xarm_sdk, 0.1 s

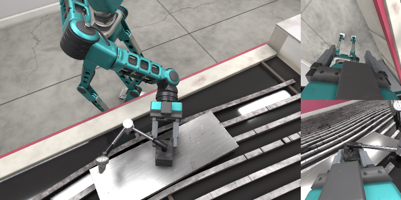R 486 -602 79, 23 -94 -26, -97 -24 1, 50. L 346 -30 271, 0 0 -100, 0 -100 0, 94. Camera 559 -883 711, -21 54 -82, 95 31 -4
right.set_servo_cartesian([486.1, -601.9, 78.8, 177.8, -74.9, -74.2])
right.set_gripper_position(451)
left.set_servo_cartesian([346.3, -29.9, 271.5, -180.0, 0.1, 0.1])
left.set_gripper_position(850)

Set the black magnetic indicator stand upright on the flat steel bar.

right.set_servo_cartesian([485.4, -601.1, 80.7, 176.5, -75.4, -72.9])
right.set_gripper_position(361)
left.set_servo_cartesian([345.6, -29.1, 271.9, -180.0, 0.0, 0.1])
